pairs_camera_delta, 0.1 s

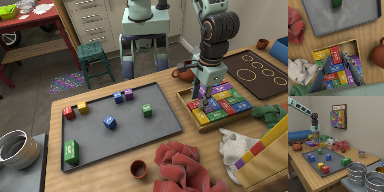R 209 14 602, 8 65 75, -30 -70 64, 44. Camera 1352, -8 -65 -75

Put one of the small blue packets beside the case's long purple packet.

position x=-3 y=-8 z=-9
